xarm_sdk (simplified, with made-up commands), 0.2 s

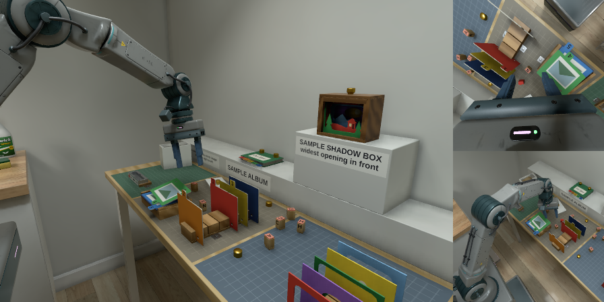R 616 111 166, 5 -19 -98, -71 68 -17, 56. Base. Camera 317 -604 408, 49 83 -26, 86 -52 -2
arm.set_servo_cartesian([616.1, 111.0, 166.0, -170.3, -6.0, -134.7])
arm.set_gripper_position(431)
base.move(0.0, 0.0, 0.0)

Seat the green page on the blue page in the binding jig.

arm.set_servo_cartesian([588.0, 142.2, 159.9, -172.3, 1.9, -149.2])
base.move(0.3, 0.0, 0.0)
